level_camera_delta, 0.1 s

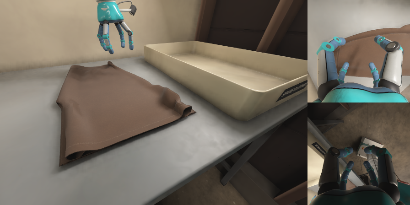R 455 -26 48, 0 100 1, -72 1 -69, 40, tips 0 -27 123, 27 0 123, 0 27 123, -27 0 123. L -137 79 471, 7 100 1, 98 -7 -19, 88, tips 0 54 124, 48 0 123, 0 -48 124, -49 0 124. Base. Head 23 35. Camera 985, 0 58 81, 100 0 0

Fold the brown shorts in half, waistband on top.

R500500500500500500501t500500500i500500500m500500500r500500500 L467502512494504506489t500492500i495500500m500505500r504500500
